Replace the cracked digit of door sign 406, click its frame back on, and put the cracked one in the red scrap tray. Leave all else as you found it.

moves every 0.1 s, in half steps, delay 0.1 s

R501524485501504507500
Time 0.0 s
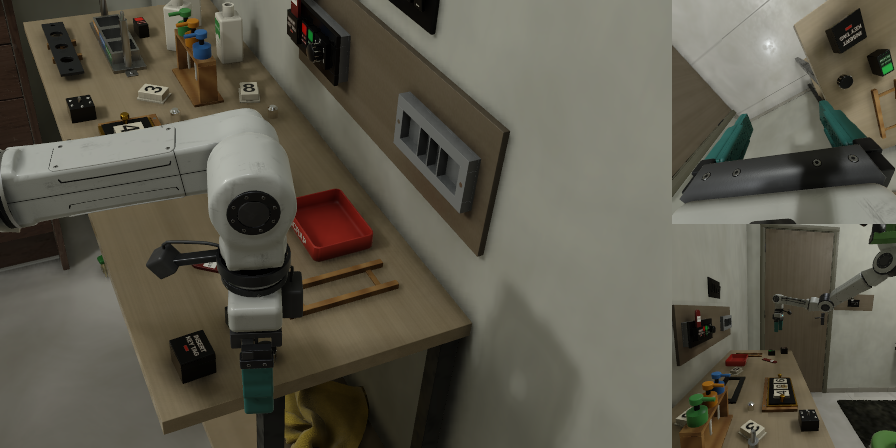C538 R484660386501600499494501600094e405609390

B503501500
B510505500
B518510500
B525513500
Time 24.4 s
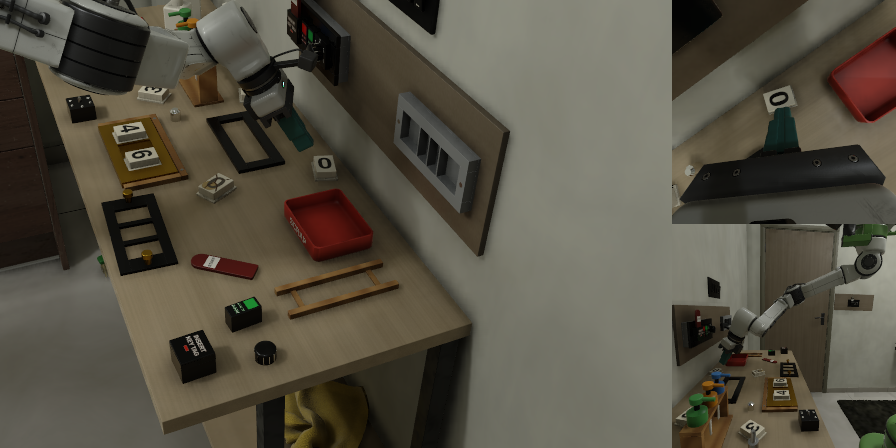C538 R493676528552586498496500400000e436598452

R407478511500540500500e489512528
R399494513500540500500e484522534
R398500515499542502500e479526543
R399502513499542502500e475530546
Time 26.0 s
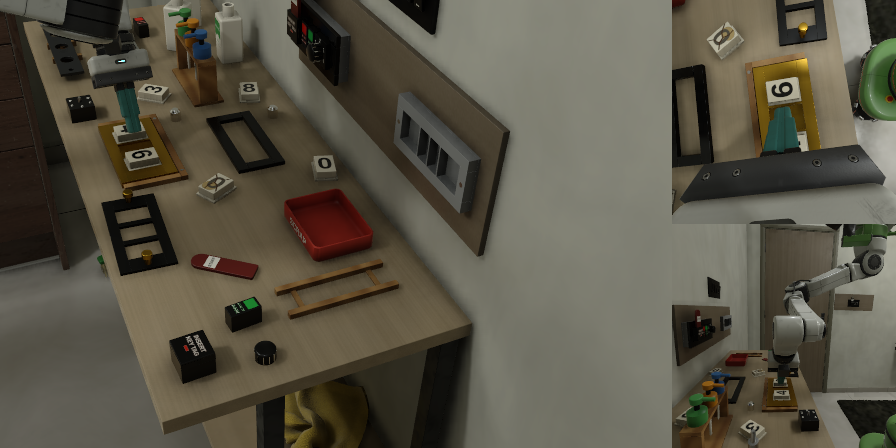C538 R420682537523586453410500457000e422601486

R500512500500500500500
hold
R500502500
hold
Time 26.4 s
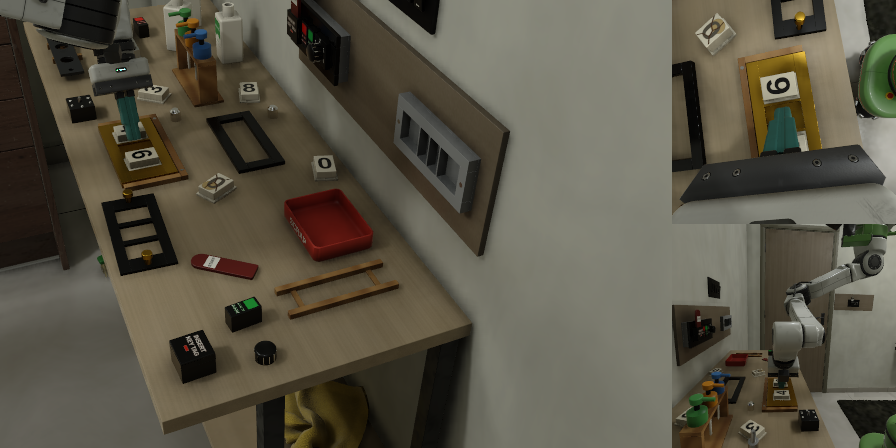C538 R420685537522586453409500458000e421602486

hold
hold
R500488500500500500540
R501476498502504501540
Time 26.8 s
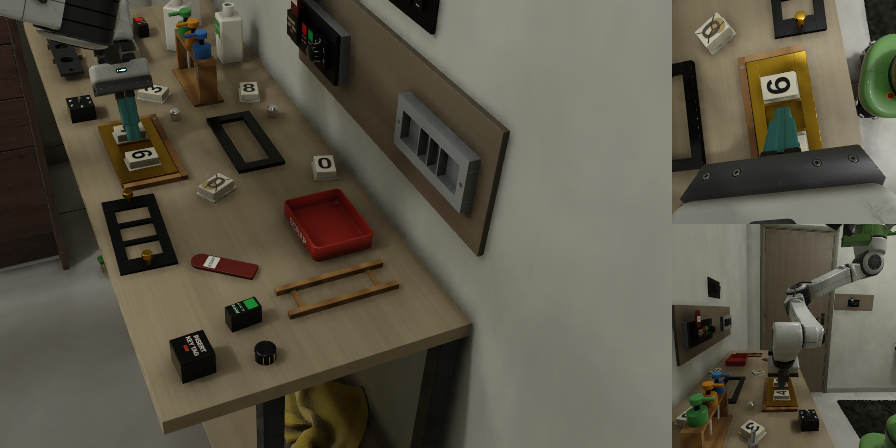C538 R420684537522586453409500458000e421602486

R505470498506512501540
R510470499510520503540
R523474496513528505540
R532478495517534507540
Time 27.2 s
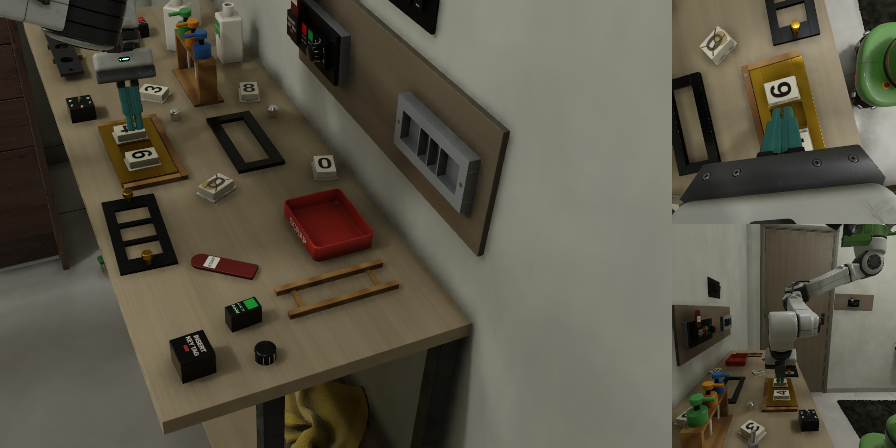C538 R421679537516588456405501467008e424601483

R540484494518536505540e525494454
R542490494517534502540e521496457
R544494494518534501540e520500456
R545498493518534501500
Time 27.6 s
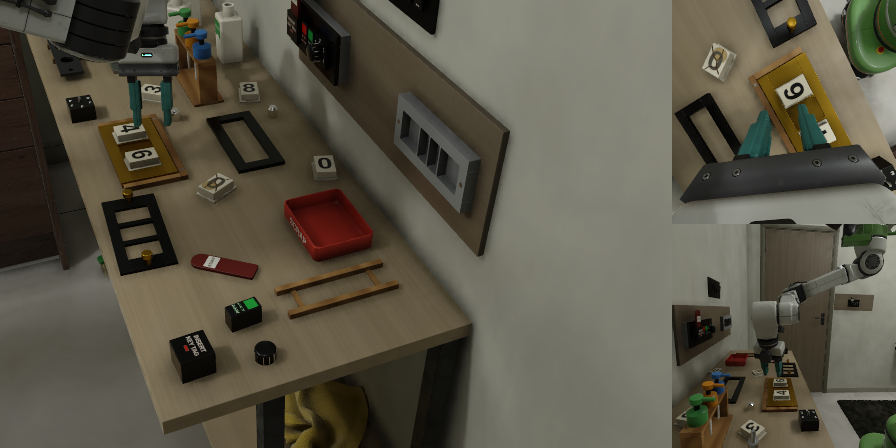C538 R430676536503594465400500492044e429600474

R547498494519534499500
R547500494519534499500
R547502494518536496500
R548504492518536496500
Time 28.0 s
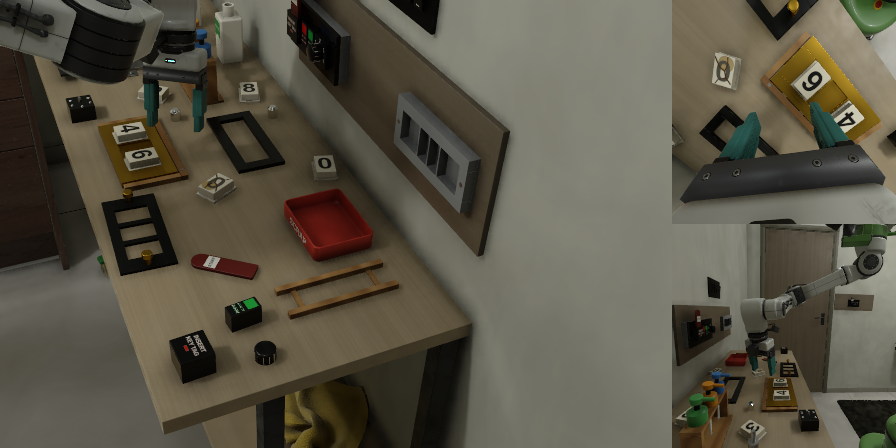C538 R440676535496598479402500518070e432602464

R548504492519534494500
R548504492517534493500
R549504495515534493500e501508469
R549506495516534491500e501508469
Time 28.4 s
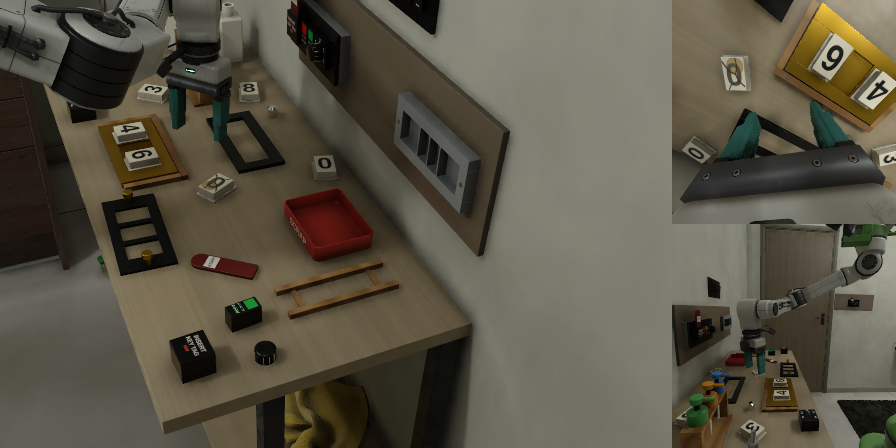C538 R450677533496600492410500543070e433605456

R549508493515534490500
R550508491515534490500
R552506492516534488500
R550508491514536487500
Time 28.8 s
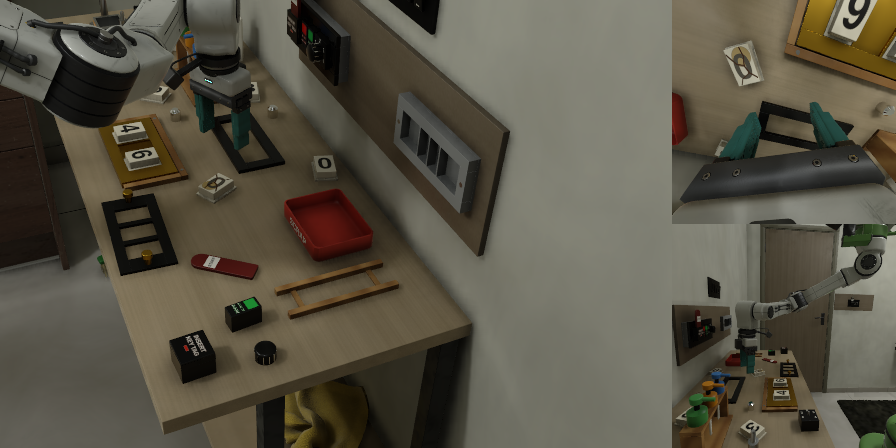C538 R462679532504600505425500566070e432608448

R549508493512536486500
R552508492512534486500
R552508492510534485500e494510490
R552508492509534484500
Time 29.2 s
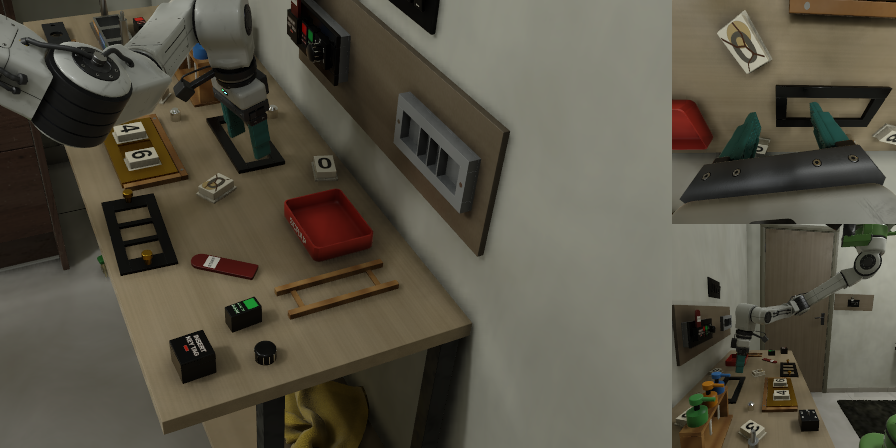C538 R472680530514598510442500582070e430611446

R553508495510534482500
R554510493510534482500
R551510494507534483500
R550508496505534482500
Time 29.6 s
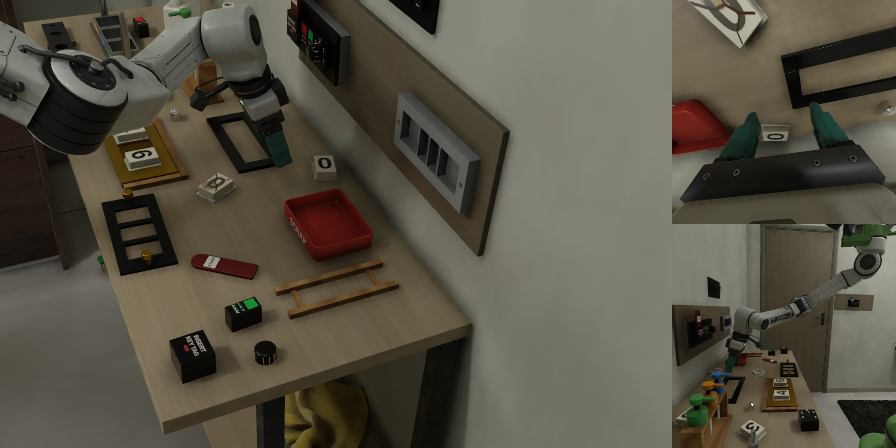C538 R483682529529595511465500593070e429614446

R545506497504530484500
R538504498503524486500e497498521
R528502499501516489500e500494516
R521502500501510494500
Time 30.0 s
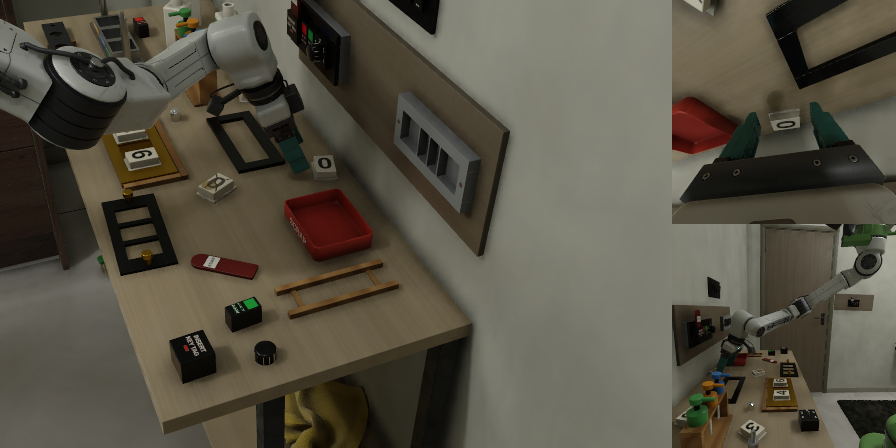C538 R493684528541591506485500599070e427615451

R512502500
R507500499
R504500500
hold
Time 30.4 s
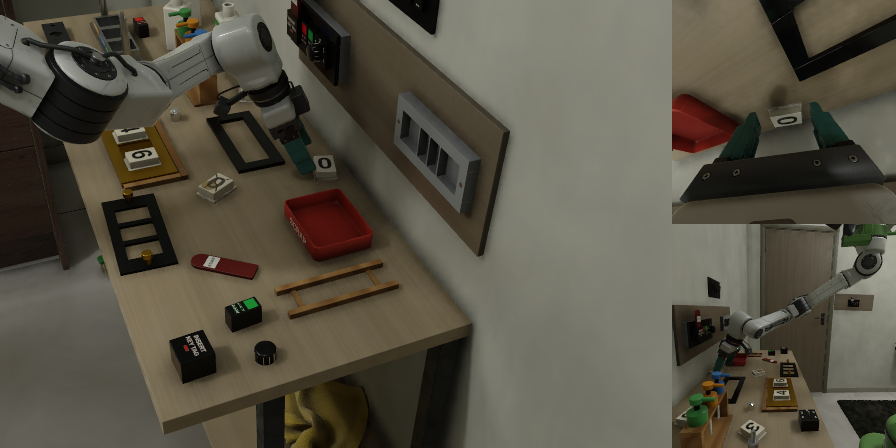C538 R495684528542591506487500599070e427615453

hold
hold
R509504500
R521508503
R531514506
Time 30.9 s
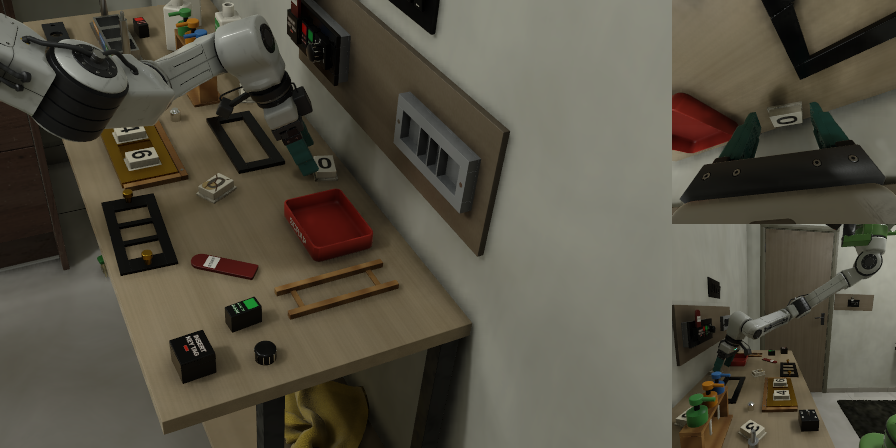C538 R496685528542591506487500599070e427614453

R536518506
R529516505
R517510502
R507506499
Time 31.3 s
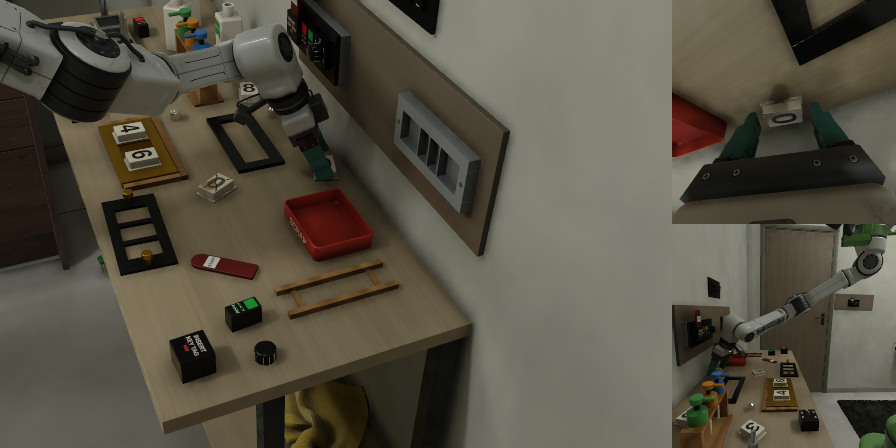C538 R503689530542591506487500599070e427612462

R504504500
hold
R500500500
hold
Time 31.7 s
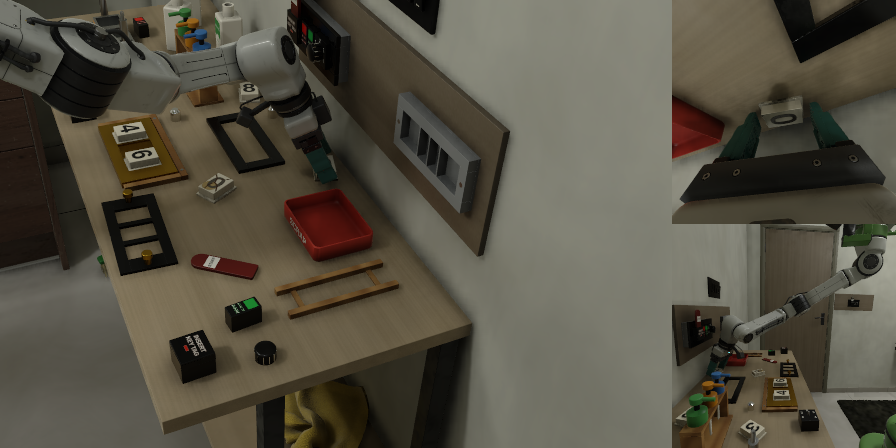C538 R503689530542591506487500599070e427612463

hold
hold
R500500500500500500494
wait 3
R498498499500500500494
R498498499500500500494
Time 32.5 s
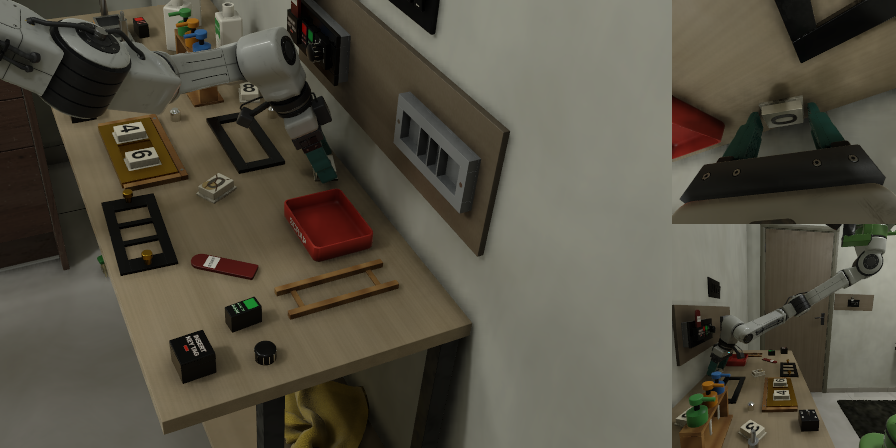C538 R503689530542591506487500599062e426612463

R500500500500500500494
R500500500500500500494
R500498500500500500494
R500498500500500500494
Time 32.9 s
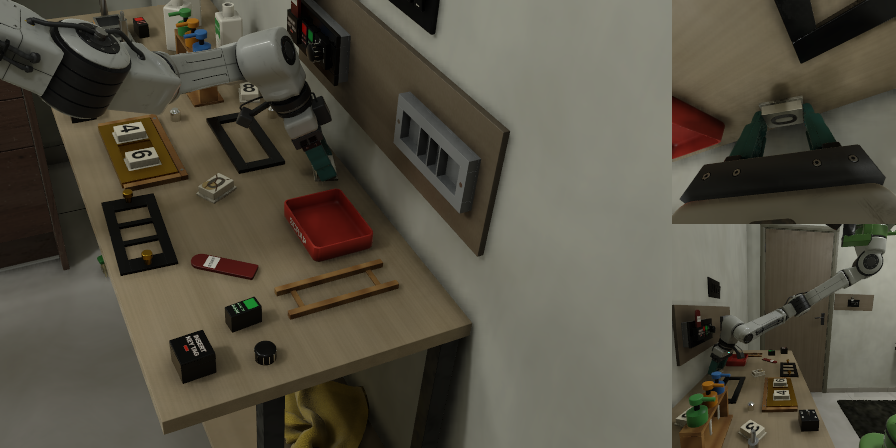C538 R503689530542591506487500599050e426612463

hold
R500500500500500500494
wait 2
R498496499
R494488499
